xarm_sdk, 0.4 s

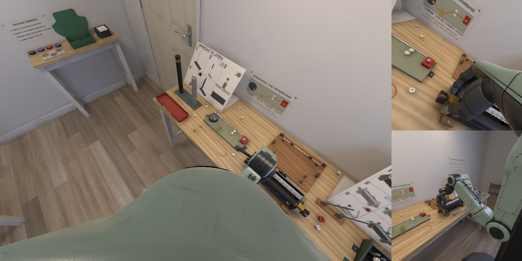R 409 -238 87, 0 6 -100, 72 -69 -5, 21, tips 19 35 149, 31 74 150, 8 75 150, -13 48 79. Base. Camera 99 10 801, 54 8 -84, 15 -99 0
arm.set_servo_cartesian([408.6, -238.0, 87.3, -177.4, -2.6, 46.3])
arm.set_gripper_position(152)
arm.move_thumb(19.1, 34.8, 149.1)
arm.move_index(31.1, 73.8, 150.1)
arm.move_middle(8.4, 75.2, 150.2)
arm.move_ring(-13.3, 48.4, 79.4)
base.move(0.0, 0.0, 0.0)

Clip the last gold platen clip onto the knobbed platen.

arm.set_servo_cartesian([407.8, -236.8, 85.0, -177.1, -2.5, 46.3])
arm.set_gripper_position(13)
arm.move_thumb(23.1, 69.1, 136.6)
arm.move_index(28.8, 61.2, 145.6)
arm.move_middle(7.4, 58.6, 143.2)
arm.move_ring(-13.3, 48.4, 74.7)
base.move(0.1, 0.0, 0.0)
